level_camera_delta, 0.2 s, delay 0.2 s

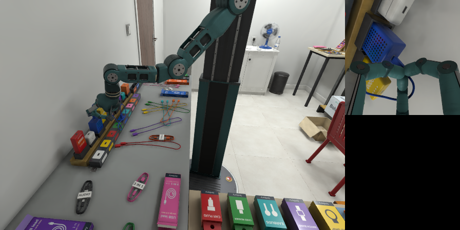R -361 442 709, -75 65 10, -66 -76 1, 1, tips 0 -5 134, 9 5 136, -9 5 136. Base. Camera 580, 1 53 85, 100 -1 0

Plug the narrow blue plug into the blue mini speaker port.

R502521501501500497522t500520482i472484467m529483466 B500500500
